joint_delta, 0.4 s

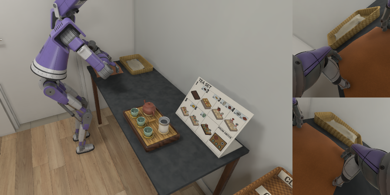R joints 62 23 -84 116 1 -94 85, 383 15 782, 2 -1 -100, 100 -1 2, 80, tips 15 -1 124, 21 94 125, 4 94 125, -13 95 122. L joints 11 42 -16 127 10 -64 39, 387 229 782, 3 1 -100, -100 1 -3, 80, tips 15 1 124, 21 -94 125, 4 -94 126, -13 -95 122. Torso joints 442. Base. Camera -65 -1518 1636, 38 72 -59, 89 -45 3

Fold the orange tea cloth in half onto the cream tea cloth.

R496502498498493508504501t500500500i500500500m500500500r500500500 L499496499496494501503500t500500500i500500500m500500500r500500500 B500500500
